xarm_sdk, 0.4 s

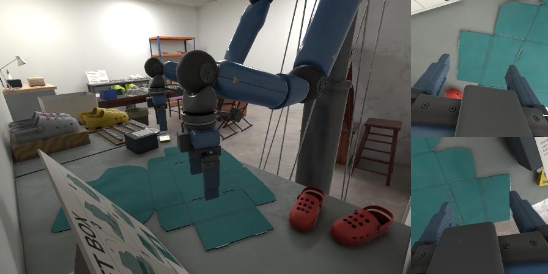R 570 -151 144, 0 0 -100, 0 -100 0, 94. L 546 321 143, 0 0 -100, 0 -100 0, 94. Base. Camera 659 703 387, -29 -89 -34, -95 32 -4
right.set_servo_cartesian([570.4, -150.7, 144.1, 179.8, 0.0, 0.0])
right.set_gripper_position(850)
left.set_servo_cartesian([545.6, 321.3, 143.2, 179.8, 0.0, 0.0])
left.set_gripper_position(850)
base.move(0.0, 0.0, 0.0)

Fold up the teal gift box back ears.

right.set_servo_cartesian([570.4, -152.7, 143.7, 180.0, 0.0, 0.0])
left.set_servo_cartesian([545.9, 319.3, 143.8, 180.0, 0.0, 0.0])
base.move(3.5, 54.6, -0.1)
